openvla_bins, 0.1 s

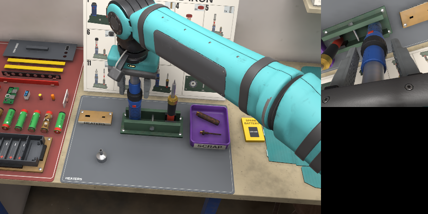R -65 -40 903, -4 64 76, -98 -16 8, 50. Camera 814, 5 -64 -77

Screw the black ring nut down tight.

128 128 128 131 101 96 116
